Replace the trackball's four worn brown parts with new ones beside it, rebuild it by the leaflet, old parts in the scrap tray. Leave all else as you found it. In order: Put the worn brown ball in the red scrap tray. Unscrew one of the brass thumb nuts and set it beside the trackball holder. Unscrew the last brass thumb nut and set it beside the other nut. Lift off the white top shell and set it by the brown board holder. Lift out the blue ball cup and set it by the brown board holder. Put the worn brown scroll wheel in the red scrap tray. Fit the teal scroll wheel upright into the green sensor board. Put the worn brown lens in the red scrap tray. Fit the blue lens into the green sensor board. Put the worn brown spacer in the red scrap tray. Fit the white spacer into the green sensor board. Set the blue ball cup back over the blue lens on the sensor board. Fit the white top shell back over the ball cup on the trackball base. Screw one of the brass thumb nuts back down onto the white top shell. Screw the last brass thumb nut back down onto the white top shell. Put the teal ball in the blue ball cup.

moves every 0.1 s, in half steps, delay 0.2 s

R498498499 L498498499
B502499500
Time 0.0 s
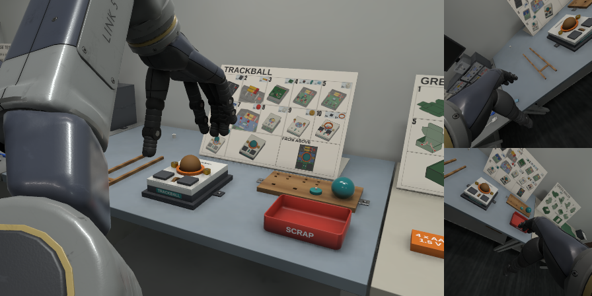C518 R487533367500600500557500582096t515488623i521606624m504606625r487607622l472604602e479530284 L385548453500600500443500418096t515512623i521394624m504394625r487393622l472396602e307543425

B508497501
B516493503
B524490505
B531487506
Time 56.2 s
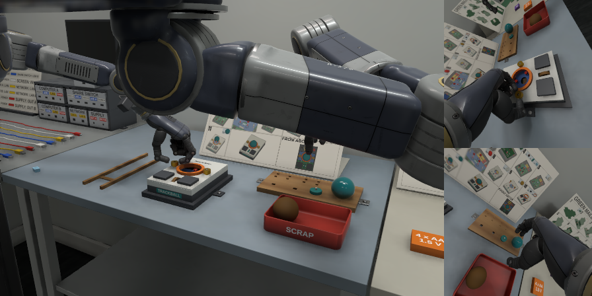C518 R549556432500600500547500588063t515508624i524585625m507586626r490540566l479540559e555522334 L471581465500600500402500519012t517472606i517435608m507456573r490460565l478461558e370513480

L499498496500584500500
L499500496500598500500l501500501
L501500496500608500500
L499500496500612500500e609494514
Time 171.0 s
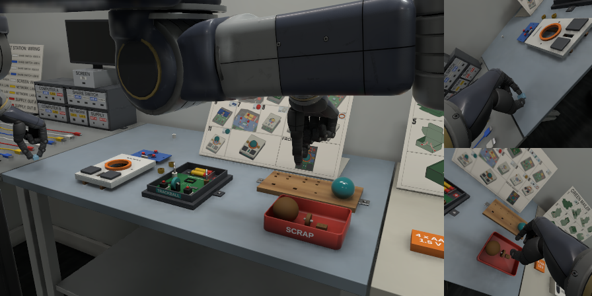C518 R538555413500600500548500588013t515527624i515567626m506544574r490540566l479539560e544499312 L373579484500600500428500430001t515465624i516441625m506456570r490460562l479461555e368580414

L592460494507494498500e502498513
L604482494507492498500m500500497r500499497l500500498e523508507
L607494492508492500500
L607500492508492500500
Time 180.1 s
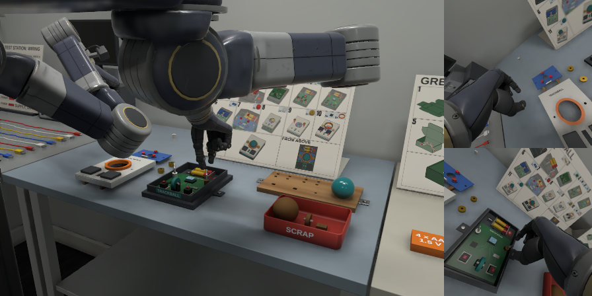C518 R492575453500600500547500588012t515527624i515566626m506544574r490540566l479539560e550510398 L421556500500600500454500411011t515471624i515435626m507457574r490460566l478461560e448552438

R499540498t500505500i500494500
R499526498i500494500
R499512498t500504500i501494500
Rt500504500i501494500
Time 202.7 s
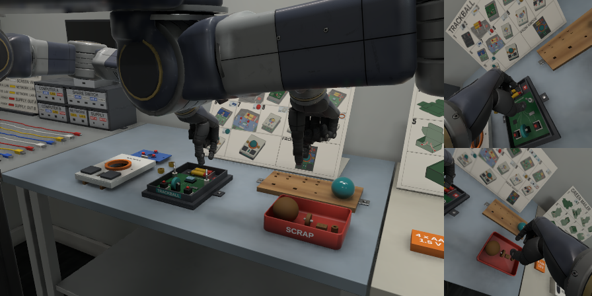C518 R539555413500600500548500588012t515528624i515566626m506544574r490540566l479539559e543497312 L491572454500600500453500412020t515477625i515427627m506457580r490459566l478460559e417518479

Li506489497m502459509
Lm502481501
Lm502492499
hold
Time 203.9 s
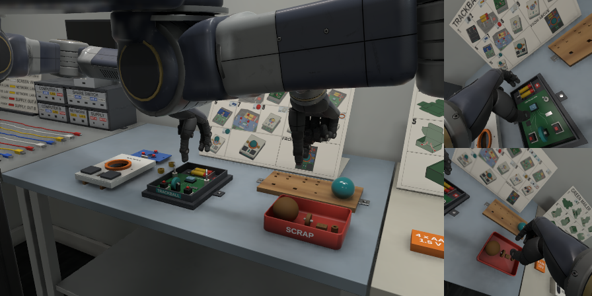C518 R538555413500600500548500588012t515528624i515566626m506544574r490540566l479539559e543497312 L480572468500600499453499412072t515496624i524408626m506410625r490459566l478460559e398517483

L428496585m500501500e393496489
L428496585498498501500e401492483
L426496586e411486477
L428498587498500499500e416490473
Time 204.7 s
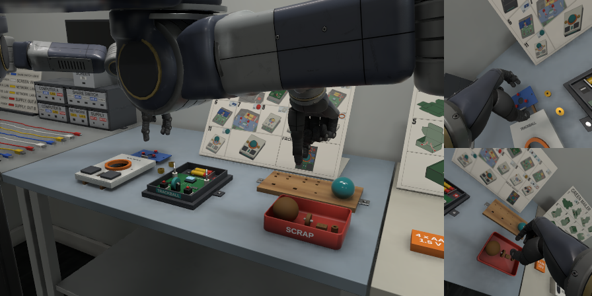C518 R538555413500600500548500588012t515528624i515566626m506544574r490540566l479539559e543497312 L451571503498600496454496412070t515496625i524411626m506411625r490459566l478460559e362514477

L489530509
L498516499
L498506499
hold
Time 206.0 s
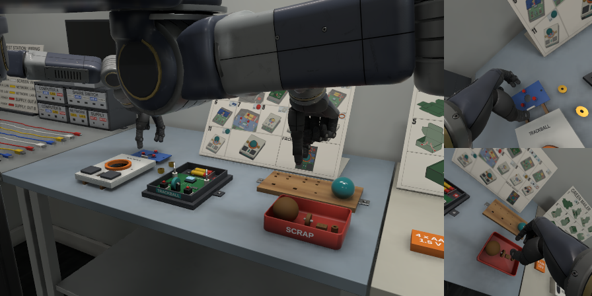C518 R538555413500600500548500588012t515528624i515566626m506544574r490540566l479539559e543497312 L446579509498600496453495412070t515496625i524411626m506411625r490459566l478460559e357519474

hold
L498510499
L500522500
L502534501499500502500
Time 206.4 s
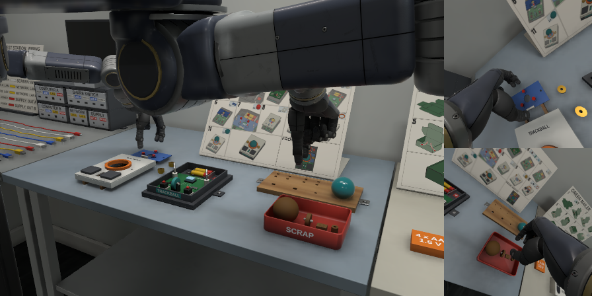C518 R538555413500600500548500588012t515528624i515566626m506544574r490540566l479539559e543497312 L447579509498600496453496412070t515496625i524411626m506411625r490459566l478460559e357519474

L502540499
L501534498
L499520498e502504501
L498510499e502500501
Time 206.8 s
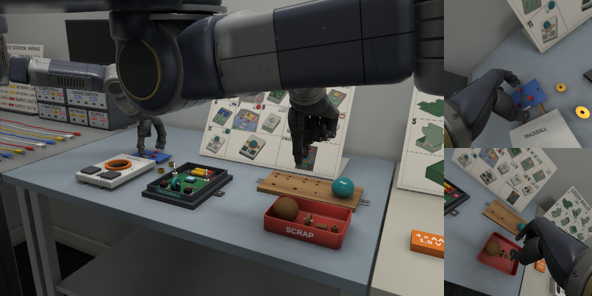C518 R538555413500600500548500588012t515528624i515566626m506544574r490540566l479539559e543497312 L447586509497600496453495412070t515496625i524411626m506411625r490459566l478460559e359523474

hold
hold
hold
Lt500493500i500507500m500508500
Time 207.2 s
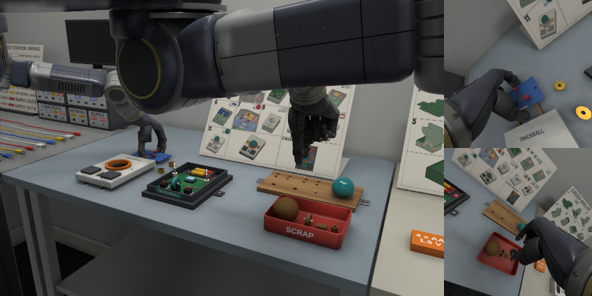C518 R538555413500600500548500588012t515528624i515566626m506544574r490540566l479539559e543497312 L447589509497600496453495412070t515496625i524411626m506411625r490459566l478460559e359524474

Lt500490500i500511500m500511500
Lt500490500i500510500m500510500
Lt500498500i500499500m500501500
Lt501493500i499499500m500501500r500500498l501500498
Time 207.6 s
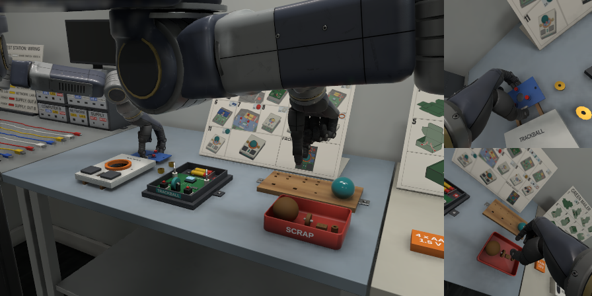C518 R538555413500600500548500588012t515528624i515566626m506544574r490540566l479539559e543497312 L447589509497600496453495412059t515491625i524417626m506417625r490459566l478460559e359524474

Lt501492499m500501499r500500497
Lt501491499i500503499m500504499l501499497
Li500505500m500506499r500500497
Lt500493500i500506500m500507499r500500497l500500498
Lt499492500l500500498
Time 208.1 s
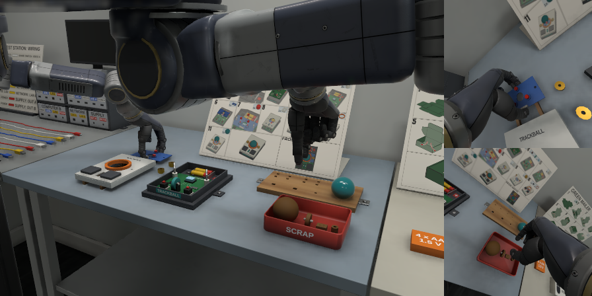C518 R538555413500600500548500588012t515528624i515566626m506544574r490540566l479539559e543497312 L447589509497600496453495412058t515489624i524416625m507416625r490459563l479460557e359524474

Lr500500497l500500498
L499494498
L499484498t500490499i500503499r500499497l500499498
L499464498
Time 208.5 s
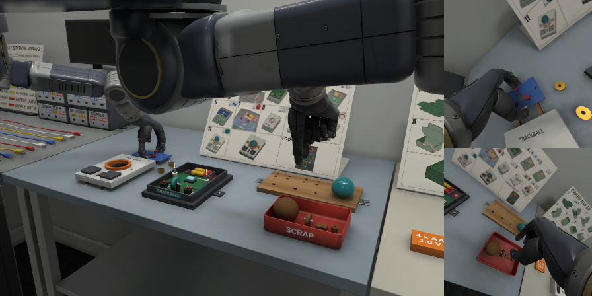C518 R538555413500600500548500588012t515528624i515566626m506544574r490540566l479539559e543497312 L447589509497600496453495412058t515491624i524417626m507417625r490459560l479460555e359524474

L501444496500502500500
L509430484r499499498l500499498e502458509
L523420465e512452514
L538430443e530466517
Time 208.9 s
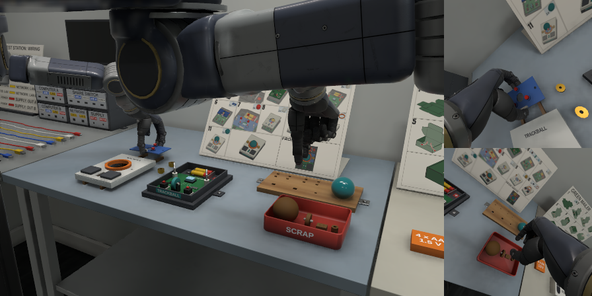C518 R538555413500600500548500588012t515528624i515566626m506544574r490540566l479539559e543497312 L447582509497600496453495412058t514490624i524417625m507417625r490459557l478459553e358521474

L552454424e549480523
L559480413e563490527
L561494410500498500500e577496527
L561496410e587502524
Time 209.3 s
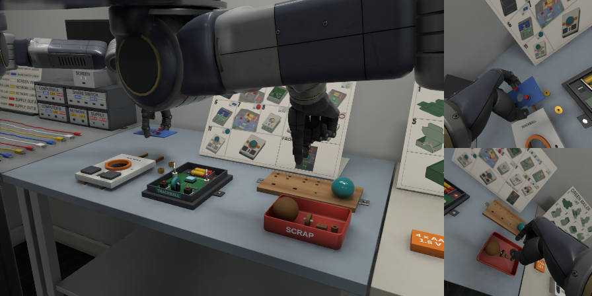C518 R538555413500600500548500588012t515528624i515566626m506544574r490540566l479539559e543497312 L457568495497600496453495412058t514490624i524417625m507417625r490458556l478458551e368512479

L561498410e590502521
L561500408e598504515
L561500410498500499500e605504506
L553508420t501491500r500499500e594510499
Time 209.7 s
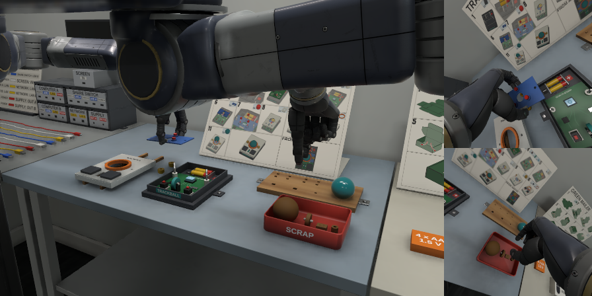C518 R538555413500600500548500588012t515528624i515566626m506544574r490540566l479539559e543497312 L468567478497600496454495412058t514490624i524417625m507417625r490458556l478458551e383513483

L539526441e573516495
L522536463
L507534483
L499522498
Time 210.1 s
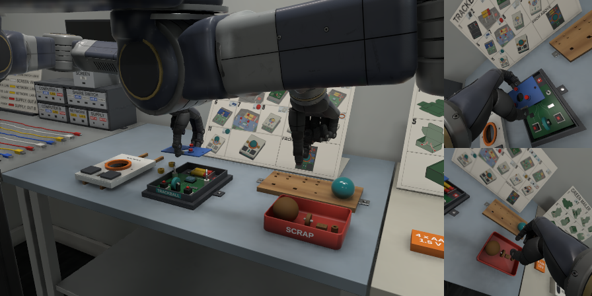C518 R539556413500600500548500588012t515528624i515566626m506544574r490540566l479539559e543497312 L480570461497600495454495412058t515490624i524417625m507417625r490457556l478458551e403515483

L496510501
L498502499
hold
L498500499
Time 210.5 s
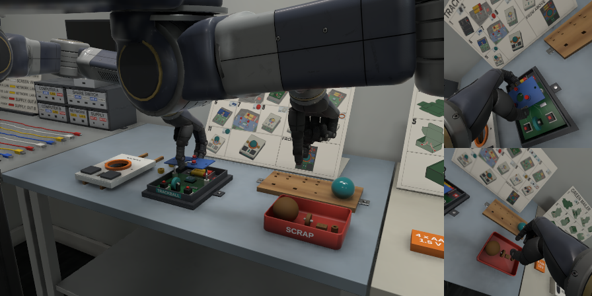C518 R538555413500600500548500588012t515528624i515566626m506544574r490540566l479539559e543497312 L481575459498600495454494412058t515490624i524417625m507417625r490457556l478458551e405518482

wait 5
L496498499
hold
hold
hold
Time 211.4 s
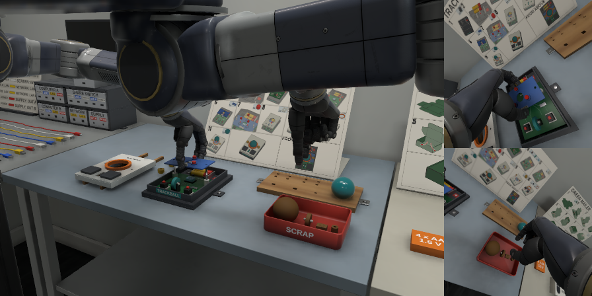C518 R538555413500600500548500588012t515528624i515566626m506544574r490540566l479539559e543497312 L481576459498600495454494412058t515490624i524417625m507417625r490457556l478458551e405518482

L500502500501500502500
L501504498503500503500
L501506496505502504500
L501508496503502503500
L501510498501500502500
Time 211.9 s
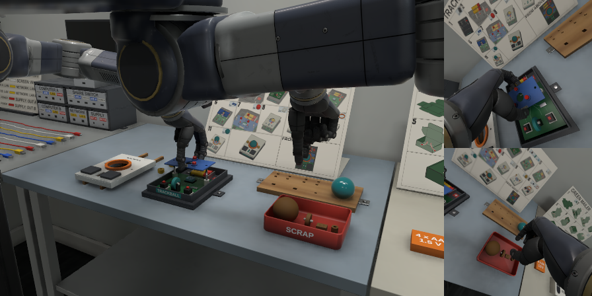C518 R538555413500600500548500588012t515528624i515566626m506544574r490540566l479539559e543497312 L481576459496600497454495412058t515490624i524417625m507417625r490457556l478458551e406518482

L498508499
hold
hold
hold
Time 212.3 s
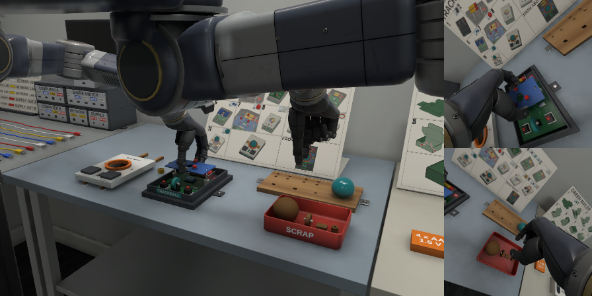C518 R538555413500600500548500588012t515528624i515566626m506544574r490540566l479539559e543497312 L482578459494600498453495412058t515490624i524417625m507417625r490457556l478458551e408518482

L499506498
L499516498
L498520499
L498520499t500493499i500502500m499504499e500502500
L498518499t500498500i500501500m500501500e500502500
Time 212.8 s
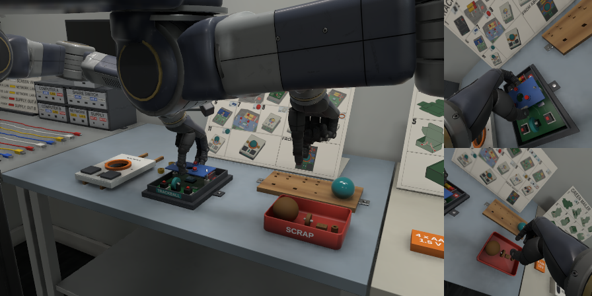C518 R538555413500600500548500588012t515528624i515566626m506544574r490540566l479539559e543497312 L482580459494600498453495412058t515490624i524417625m507417625r490457556l478458551e408520481

L498512499t500501500i500499500m500499500
L498506499t500502500i500498500m501498500
Lt500503500i500496500m500497500
Lt500503500i500496500m500497500
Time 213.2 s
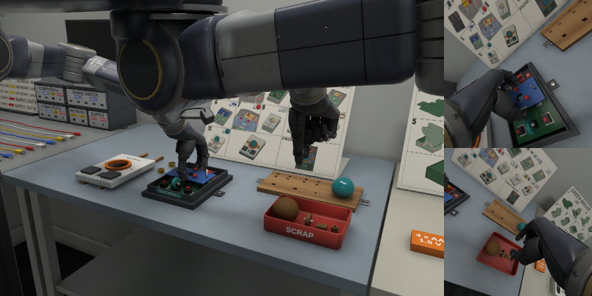C518 R539555413500600500548500588012t515528624i515566626m506544574r490540566l479539559e543497312 L482584459494600498453495412060t515492624i524417625m506417625r490457556l478458551e408521481

Lt500502500m500497500r500501502l500501501
Lm500498500r500500504l501502503
Lr500501503l501502506
L496496499r500502506l500501504
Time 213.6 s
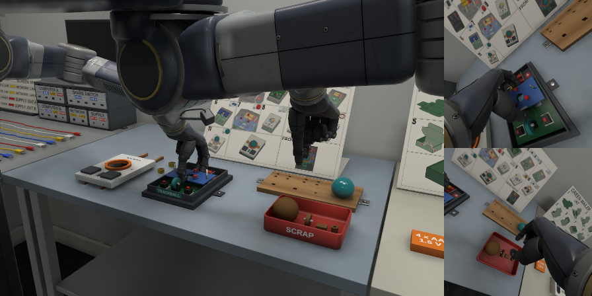C518 R538555413500600500548500588012t515528624i515566626m506544574r490540566l479539559e543497312 L482584459494600498453495412067t514495624i524413625m507413625r490457556l478458551e408521481

L496486499r500501504
L498472499r500499504l500500502
L496450499500502500500r500500502
L494432500500504500500r500500502e492462506
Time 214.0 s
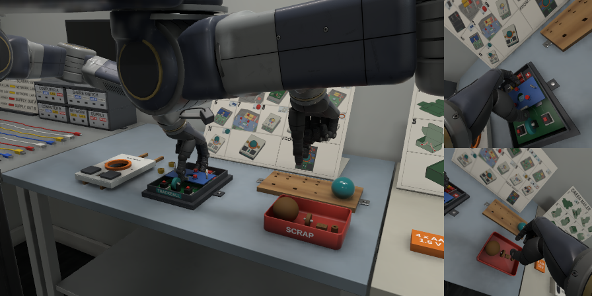C518 R538555413500600500548500588012t515528624i515566626m506544574r490540566l479539559e543497312 L482583459494600498453495412067t515495624i524412625m507412625r490460562l478460556e408520481

L482438503500512500500r500501502l501500502
L471458506500520500500
L462480509499528498500
L457494512499534498500l500501501
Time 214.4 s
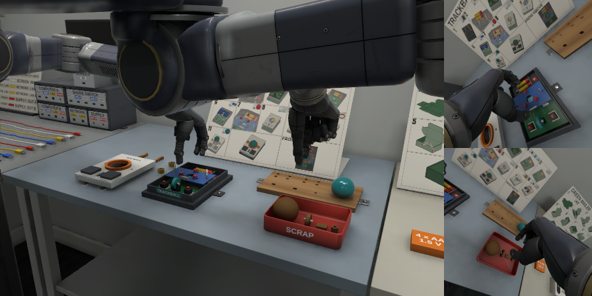C518 R539556413499600500548500588012t515528624i515566626m506544574r490540566l479539559e543497312 L480571459494600498449495414067t515495624i524412625m507412625r490459565l478460558e405514483

L455498511499538498500
L453500509498538499500e407490491
L453500509498536499500
L455498511499536498500
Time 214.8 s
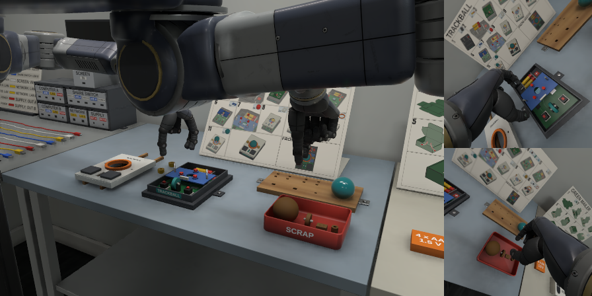C518 R538555413500600500548500588012t515528624i515566626m506544574r490540566l479539559e543497312 L471568462495600499427496431067t515495624i524412625m507412625r490460566l478461560e382512483

L455500511499536498500
L453500511501536498500e418490467
L453500511501538498500e421484464
L455500510499538498500
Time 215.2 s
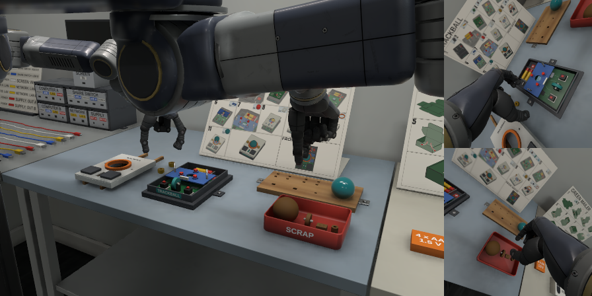C518 R538555413500600500548500588012t515528624i515566626m506544574r490540566l479539559e543497312 L462569464496600499413496451067t515495624i524412625m507412625r490460566l478461560e367511479

L455498511499536498500
L455498511500536500500
L455500511500538500500
L455500511499538498500
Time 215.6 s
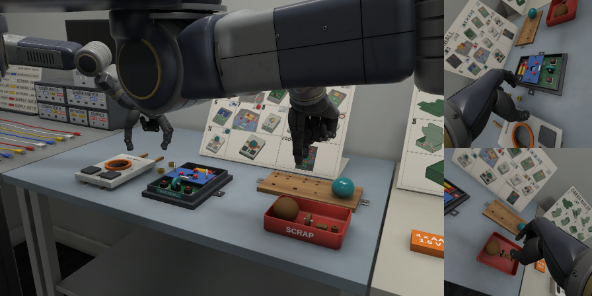C518 R538555413500600500548500588012t515528624i515566626m506544574r490540566l479539559e543497312 L451569467497600500402497480067t515495624i524412625m507412625r490460566l478461560e348508469

L455498511499536498500e464518468
L455498511501538498500e475518474
L455500510500538500500
L455500510500538500500
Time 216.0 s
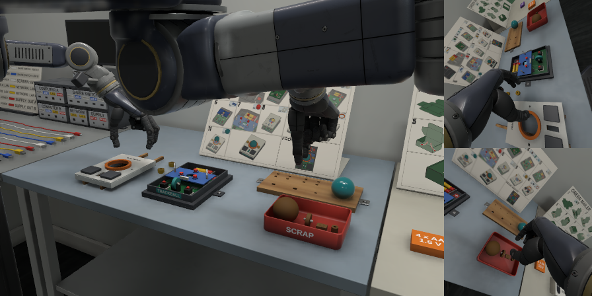C518 R538555413500600500548500588012t515528624i515566626m506544574r490540566l479539559e543497312 L443569470498600500400498504067t515495624i524412625m507412625r490460566l478461560e341511463

L457502510499538498500
L459504511499536498500
L464522508500528500500e498518493
L474540505500520500500e501516496
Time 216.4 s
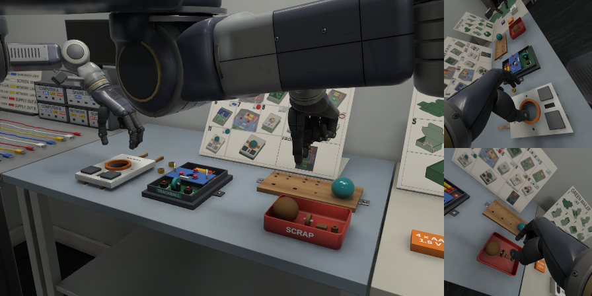C518 R538555413500600500548500588012t515528624i515566626m506544574r490540566l479539559e543497312 L434569472500600500405500532067t515495624i524412625m507412625r490460566l478461560e337517458

L487542502500512500500
L494532500
L498516499
hold
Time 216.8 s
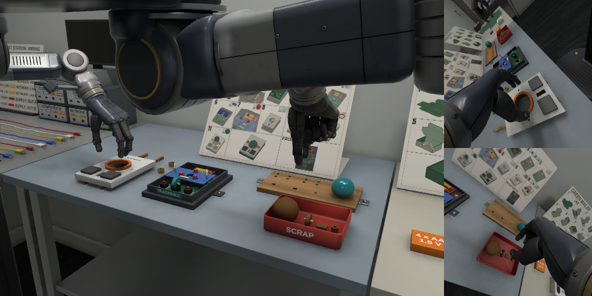C518 R538555413500600500548500588012t515528624i515566626m506544574r490540566l479539559e543497312 L428576474501600500412501547067t515495624i524412625m507412625r490460566l478461560e337522457

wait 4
L501498498
hold
hold
hold
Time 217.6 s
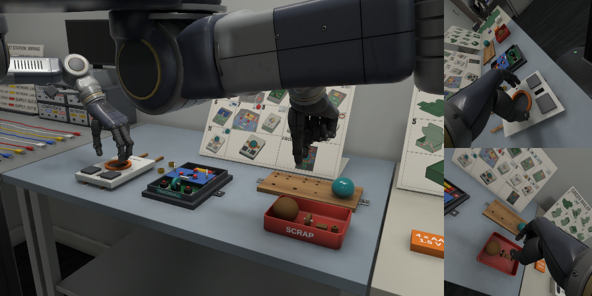C518 R538555413500600500548500588012t515528624i515566626m506544574r490540566l479539559e543497312 L428578474500600500412500547067t515495624i524412625m507412625r490460566l478461560e337523457

Lt500501500i500497500m500499500
Lt500511500i500486498m499492499r500501505l501500501
Lt500525495i499472491m499480495r498491529l501502513
Lt500535487i497466486m498469490r496456548l497480540
Lt500530483i497473485m498466484r495423538l492438539
Lt498518487i498484489r497421510l489415510
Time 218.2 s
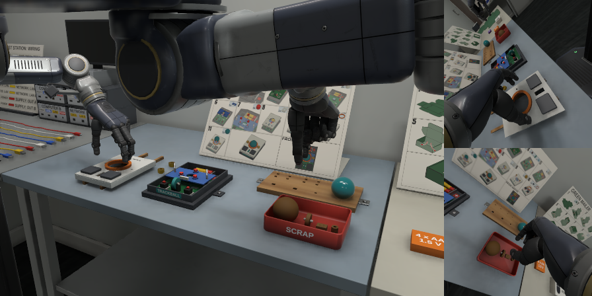C518 R538555413500600500548500588012t515528624i515566626m506544574r490540566l479539559e543497312 L428578474500600500412500547096t515518620i523386618m506394621r488451596l479462577e337523457

Lt501507493m499488492r502454493l494436489
Lt501502497r503482492l499472483
Lr502491495l500491491
L499504498t500496504i500505505m500504505r501499501l501499499
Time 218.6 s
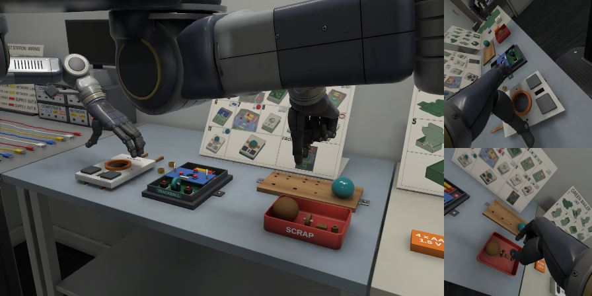C518 R538555413500600500548500588012t515528624i515566626m506544574r490540566l479539559e543497312 L428578474500600500412500547096t514536607i521371607m504370608r486377608l469381591e337523457

L501512498r500501502
L500524500t500496504m500504504
L500536500t500497502i500502501m500502500
L499542498t500499500m500501500
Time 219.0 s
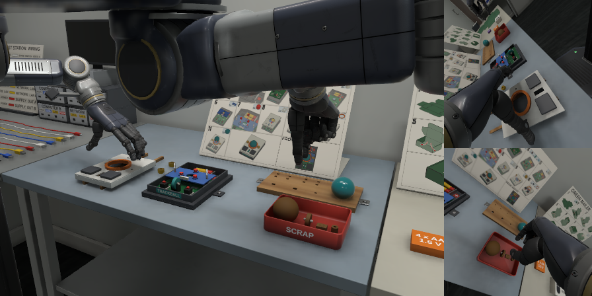C518 R538555413500600500548500588012t515528624i515566626m506544574r490540566l479539559e543497312 L428579474500600500412500547096t515533611i521375611m504373612r488374608l470378588e337523457

L499540498e502514499
L498532499502498501500t500494504i500508507m500508507r500508506l501508508
L498524499t500490507i500511508m500512509r500512509l501511510
L501514498t500490507i500512509m500512509r500512508l501511510
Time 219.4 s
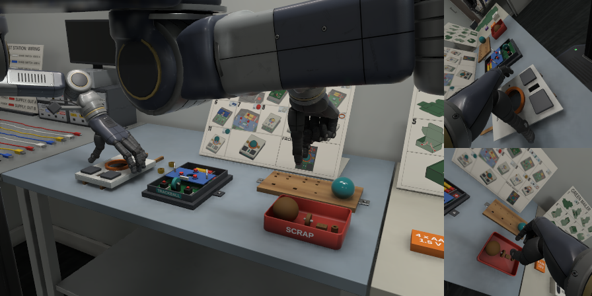C518 R538555413500600500548500588012t515528624i515566626m506544574r490540566l479539559e543497312 L428588474500600500411500547096t515531611i521376612m504375613r488374609l471379588e338528456

Lt500494504i500509505m500509505r500509506l501507506
L499502498t500501500i500503501m500498498r500501500l500502501
Lt500500499i500503500r500501500
Lt500499500r500501500
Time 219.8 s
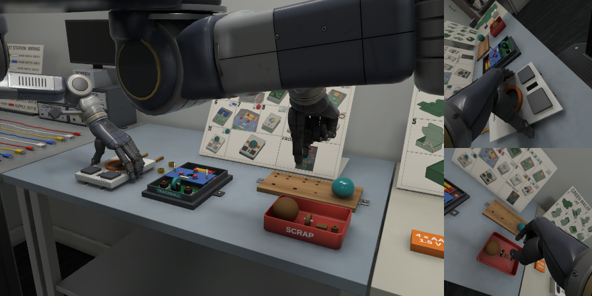C518 R538555413500600500548500588012t515528624i515566626m506544574r490540566l479539559e543497312 L429590474500600501411500546096t515527615i521384619m504386622r488386618l472392600e338529456

Lt500492503i500506503m500504502r500499500l500501501
hold
L499494498t500495502r500501500
L499486498t500498500r500502501
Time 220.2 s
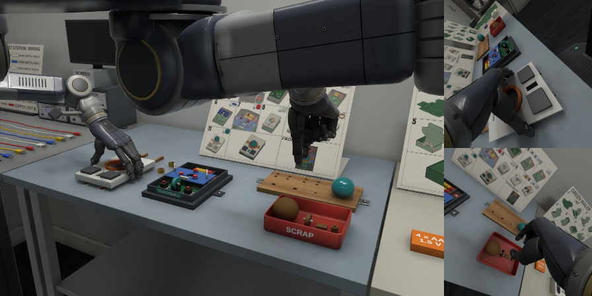C518 R538555413500600500548500588012t515528624i515566626m506544574r490540566l479539559e543497312 L428591474500600500411500546096t515524616i521384618m504385620r488385617l472394601e338529456

L501468498t499500500
L502448499t498500500
L512432493e506464516
L529420486e515456527
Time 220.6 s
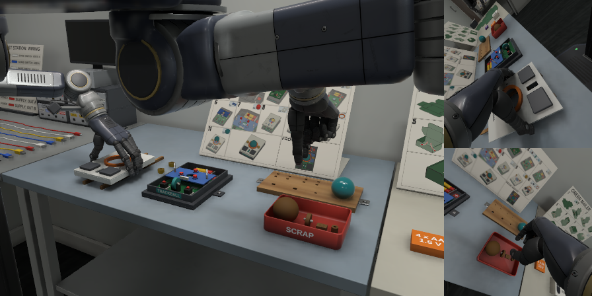C518 R538555413500600500548500588012t515528624i515566626m506544574r490540566l479539559e543497312 L428584474500600500411500546096t516523617i521384619m504386621r488385617l472395602e338526456

L553426478e530460540
L576448471e547472552
L590472464498502499500e564482559
L595488462e578490559
